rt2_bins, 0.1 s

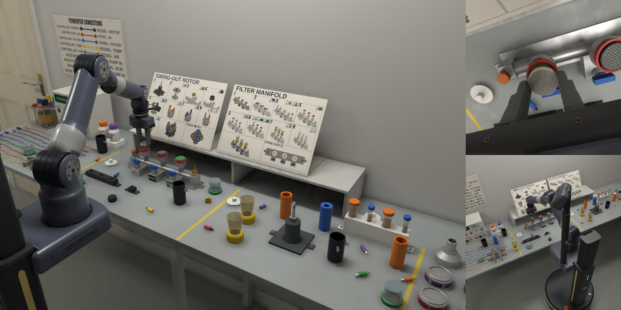R 591 149 144, 0 0 -100, -1 -100 0, 38. Base. Camera -588 -1071 853, 76 48 -43, 53 -85 -1

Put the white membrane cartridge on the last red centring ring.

0 128 128 124 128 128 128 189 128 128 128
